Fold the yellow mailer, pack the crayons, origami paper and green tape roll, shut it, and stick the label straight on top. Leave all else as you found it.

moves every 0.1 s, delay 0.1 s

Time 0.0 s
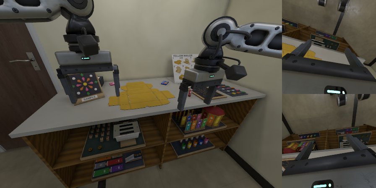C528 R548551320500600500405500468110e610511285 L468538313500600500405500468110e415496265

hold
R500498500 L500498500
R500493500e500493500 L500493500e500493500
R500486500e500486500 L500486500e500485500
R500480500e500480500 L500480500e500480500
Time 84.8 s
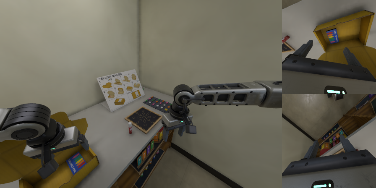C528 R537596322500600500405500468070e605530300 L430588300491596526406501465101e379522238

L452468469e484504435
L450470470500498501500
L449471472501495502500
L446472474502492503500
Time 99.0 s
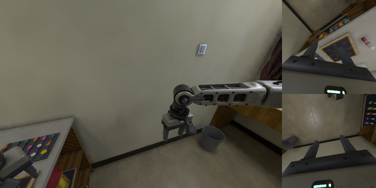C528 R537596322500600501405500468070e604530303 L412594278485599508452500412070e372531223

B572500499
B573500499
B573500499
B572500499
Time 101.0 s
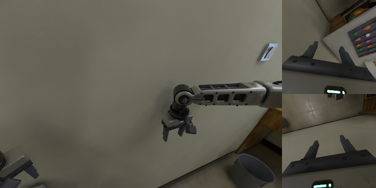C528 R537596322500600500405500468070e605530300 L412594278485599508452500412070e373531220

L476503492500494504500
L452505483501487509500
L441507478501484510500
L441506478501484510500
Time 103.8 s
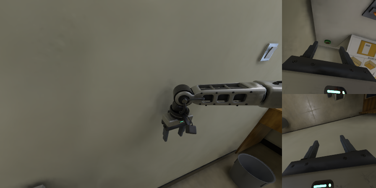C528 R537596322500600500405500468070e605530300 L324604248439577480532500405069e375540192

L466518487
L463519486
L464518487
L464519487
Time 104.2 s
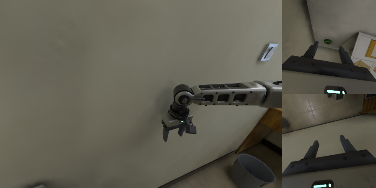C528 R537596322500600500405500468070e605530300 L310611242439577479533500405067e374541196

L464519487
L463519487
L468519489
L477520492
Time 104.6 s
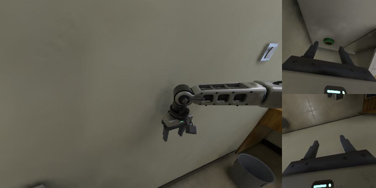C528 R537596322500600500405500468070e605530300 L294619237439577479533500405067e373544205

L487517495500500500473
L495509498
L499503500
L500502500500500500495
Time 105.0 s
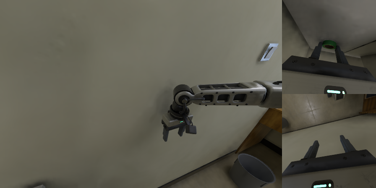C528 R537596322500600500405500468070e605530300 L289625235439577479533500405043e372546209

hold
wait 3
L503492502
L509482504
L522478507
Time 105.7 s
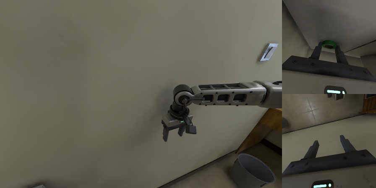C528 R537596322500600500405500468070e605530300 L290623235439577479532500405043e373544206

L533479511
L538480514
L539481514
L540481513
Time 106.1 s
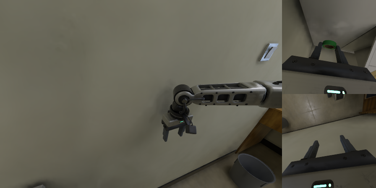C528 R537596322500600500405500468070e605530300 L304614240439577479532500405043e374541196

L540481513
L539481514
L540482514500501499500
L546485516499506495500
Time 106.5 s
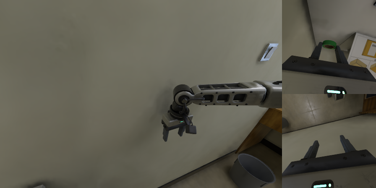C528 R537596322500600500405500468070e605530300 L321605246439577480532501405043e375540191

L553488518499511490500
L556490519500514488500
L557490518500515487500
L557491518500515487500
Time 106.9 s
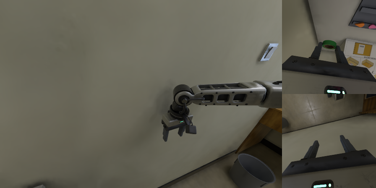C528 R537596322500600500405500468070e605530300 L343600253447584489516497401043e376540188

L558492519500515487500
L558493519500515487500
L558493518499515487500
L558494517499515487500
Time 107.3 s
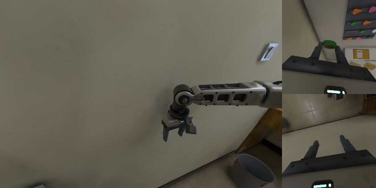C528 R537596322500600500405500468070e605530300 L368596261461592499494496400043e375539191

L559494518500516487500
Re500500499 L559495517500515487500e495494523
L555496515500514488500e496493525
L534497510500509492500e498495517
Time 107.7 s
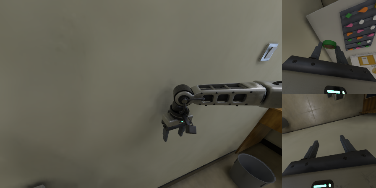C528 R537596322500600500405500468070e605530300 L392594268479598505471499404043e373538201

L513500503
hold
hold
B499500500
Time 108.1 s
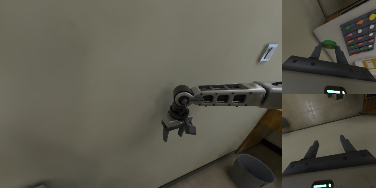C528 R537596322500600500405500468070e605530300 L398594269484599506466500406043e373538202

B496500500
B489500500
B480500500
B472500500
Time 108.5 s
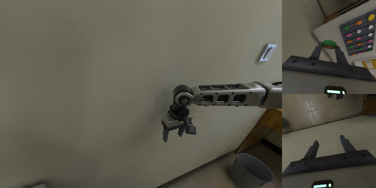C528 R537596322500600500405500468070e605530298 L398594269484599506466500406043e373538201

B464500500
B457500500
B451500500
B445500500
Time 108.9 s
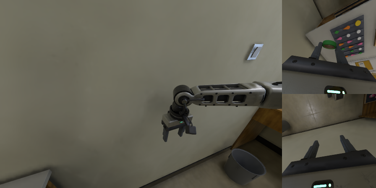C528 R537596322500600500405500468070e606530297 L398594269484599506466500406043e374538199

B440500500
B436500500
B433500500
B430500500
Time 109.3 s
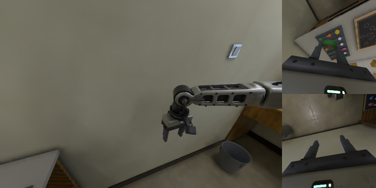C528 R537596322500600500405500468070e606530296 L398594269484599506466500406043e374538199

B428500500
B428500500
B429500500
B430500500
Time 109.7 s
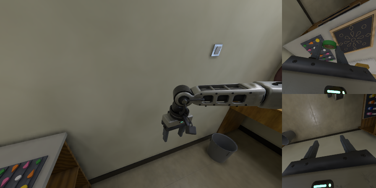C528 R537596322500600501405500468070e606530296 L398594269484599506466500406043e374538199

B432500500
B435500500
B439500500
B444500500
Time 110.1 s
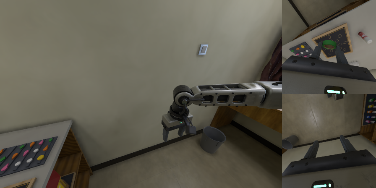C528 R537596322500600501405500468070e606530297 L398594269484599506466500406043e374538199

B450500500
B456500500
B463500500
B471500500
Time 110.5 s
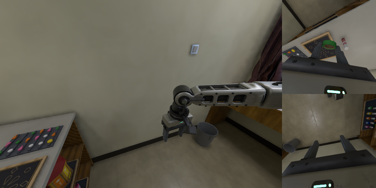C528 R537596322500600501405500468070e605530298 L398594269484599506466500406043e373538201

B479500500
B487500500
hold
B499500504
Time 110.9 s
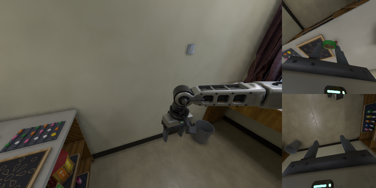C528 R537596322500600501405500468070e605530300 L398594269484599506466500406043e373538202

B500500510
B500500517
B500500524
L500500500 B500500531
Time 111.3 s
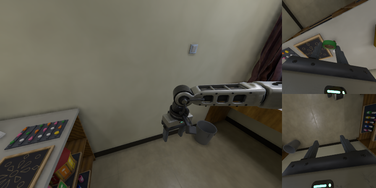C528 R537596322500600500405500468070e604530301 L398594269484599506466500406043e373538201

R499500500 B500500538
L500500499 B499500544
B499500550
B500500556
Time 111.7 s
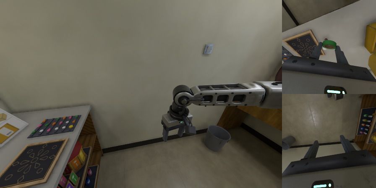C528 R537596322500600500405500468070e603530302 L398594269484599506466500406043e373538199

B500500561
L499500500 B500500566
R499500500 B500500570
B500500574
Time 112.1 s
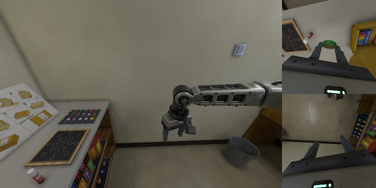C528 R537596322500600500405500468070e602530303 L398594269484599506466500406043e373538198

L500500500 B500500577
B500500580
B500500583
B500500584
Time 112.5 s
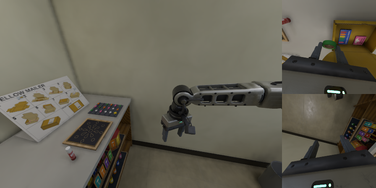C528 R536596322500600500405500468070e602530303 L398594269484599506466500406043e374538197

B500500585
B500500586
B500500586
B500500585
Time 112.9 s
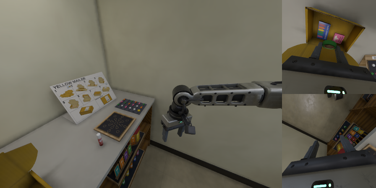C528 R536596322500600500405500468070e602530303 L398594269484599506466500406043e374538197

B500500583
B500500581
B500500579
B500500576
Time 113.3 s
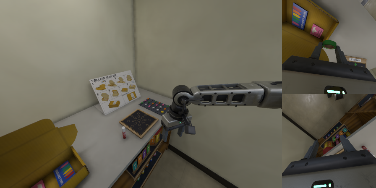C528 R536596322500600500405500468070e602530303 L398594269484599506466500406043e373538198

B500500572
B500500568
B500500564
B500500559
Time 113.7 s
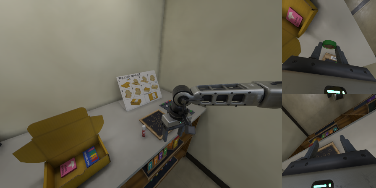C528 R536596322500600500405500468070e602530302 L398594269484599506466500406043e373538199

R501500500 B500500553
B500500547
B500500541
L501500501 B500500534
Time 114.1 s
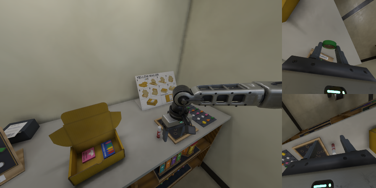C528 R537596322500600500405500468070e603530301 L398594269484599506466500406043e373538200

B500500528
B500500521
B500500514
R501500500 L500500501 B500500506
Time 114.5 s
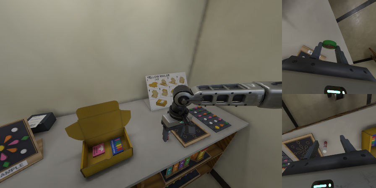C528 R537596322500600500405500468070e604530300 L398594269484599506466500406043e373538202

hold
hold
hold
L517499513502507502500
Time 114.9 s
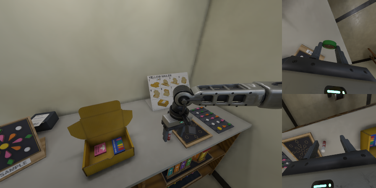C528 R537596322500600500405500468070e605530300 L398594269484599506466500406043e373538202

L533499526503513504500
L541499531503516504500
L540499531504516504500
L540499531505516504500e508494553
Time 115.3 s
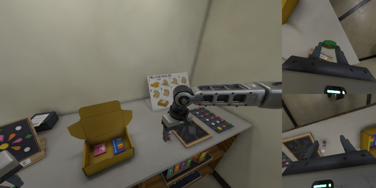C528 R537596322500600500405500468070e605530300 L411593279481597513449501414043e373536223

L540500531504516504500e512494553
L540501532504516504500e515497551
L539503531504516503500e520498548
L539505532504516503500
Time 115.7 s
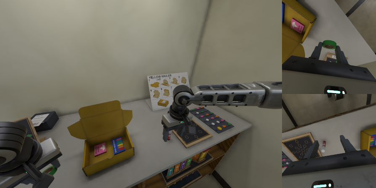C528 R537596322500600501405500468070e605530300 L429594293479595524430503428043e380535245

L538508532504516504500
L536513532504516504500
L532520531504516504500
L524530527504515504500
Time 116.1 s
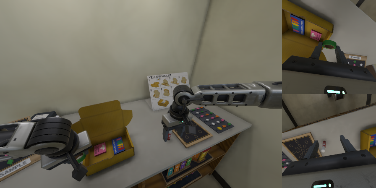C528 R537596322500600500405500468070e605530300 L445598306480592533415501447043e391537262

L515540522504513503500e514517515
L504546516503508501500
L498546510
L497535505
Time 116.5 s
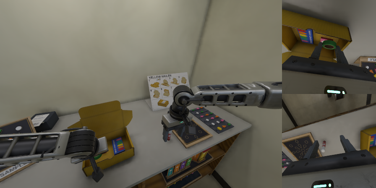C528 R537597322500600501405500468070e605530300 L450616315483590540408500460043e396547267

L498521501500500500500
L499509499
L499503499500500500511
hold
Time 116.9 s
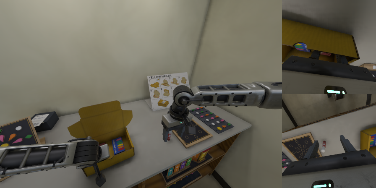C528 R537597322500600500405500468070e605530300 L450624316483590541408500461043e397550267

hold
hold
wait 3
R491483504503497502540 L501485499
R481467508505494503500 L502471496e497482500
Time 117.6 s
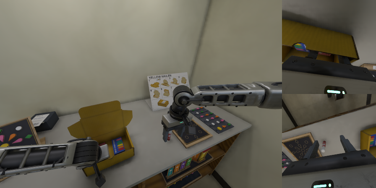C528 R537596323500600501405500468070e604530300 L450623315483590540408500460054e396549266

R471467513507492504500 L505463487e496478499
R463476516507492504500 L506461481499500500540e494478497
R458483518506493504500 L497456485499504500540
R457488519506493504500 L484452493499508500540
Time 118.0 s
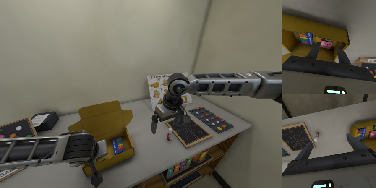C528 R523583329493599510410498457110e595523307 L451606310483590540408500461084e393539264

R456492520507493504500 L476451502498510499516
R455494520507492504500e467493517 L474454510498511499500
R456495520507492504500e466494515 L473460523498511499500
R456496520507493505500e466497513 L473468534498511500500
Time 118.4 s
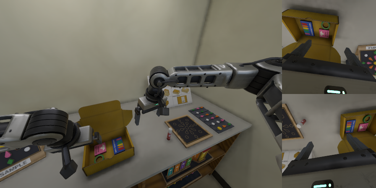C528 R504580337487597518415498447110e581521314 L441587312490591540403500476110e384529252

R456498520507493505500e467499511 L476480544498511500500
R455499520506492504500e466500510 L480490546499510500500
R455500520507492504500 L488497530499506500500
R458500518507493504500 L496500511500502500500
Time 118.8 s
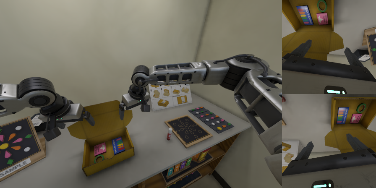C528 R485579346478594525422499438110e566521319 L432579329497592539401501490110e386528254

R475500511504496503500
R492500504
hold
hold
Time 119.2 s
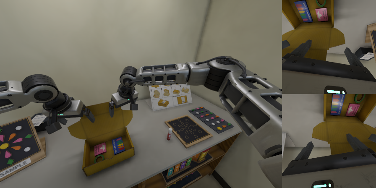C528 R476579350474592528425499434110e561522320 L432579330497592539400501491110e386528255

hold
hold
R496514505 L500514506
R493526509501500500495 L500526511500499500495
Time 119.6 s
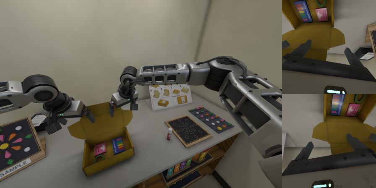C528 R476581351474592529425499434110e560523320 L431581331497592539400500490110e386529255

R496522506500503500500 L499522507500496500500
R502507500500508500490 L499507499500492500494
R505500495500512500500 L501499493500489500500e502495502
R504499494501514500488 L502499493500486500488e504493504
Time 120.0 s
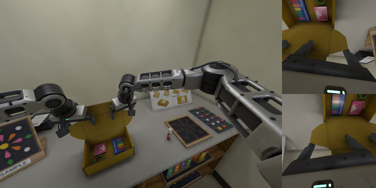C528 R476586351477592531419499442100e558525321 L431586332493592538402501480100e388531257

R504500493500517500500 L503500492500483501500
R503500491500518499480 L504501492500481500479
R504500492499519499500 L504500492499481500500
R502500490497516499473 L506500491497484498473
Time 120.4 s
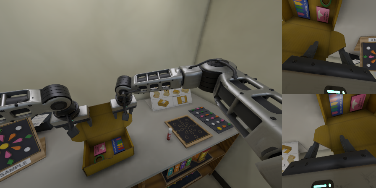C528 R477586348487592536407501464069e555523320 L433586328483592535410500456068e390529260

R503500489492509498500 L506499490492491496500
R502500487487500496473 L508500490489500493473
R502500488486495496500 L507500492488505493500
R502501491488493496483 L505501493489507494483
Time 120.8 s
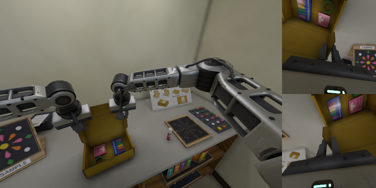C528 R479586343493597522405500469017e553523321 L435586324488597520412499452016e391530261

R503501494491494498500 L503501494492505495500
R503502495494496499500 L501502494495504496500
R502503497 L500503496
hold
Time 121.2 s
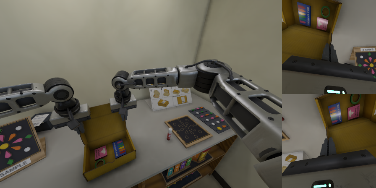C528 R480586342494599514407500463002e554524321 L436586323494599514410500457002e391531261

hold
R504505494505500502500 L502505493505499503500
R507507489512500506500e519495498 L505507487512499506500
R508509486515500508500e521494497 L506508485516500507500
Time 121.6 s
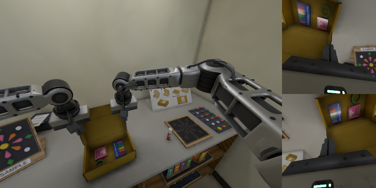C528 R481587339490597524407499463002e558523320 L437587320489597524410500457002e389530259

R507510487515501507500 L505509486515500507500e494499492
R507511488515501507500 L505510486515500507500e498499496
R507512488515500508500 L505511487515500507500e499504499
R507513489515500507500 L505511487515500507500
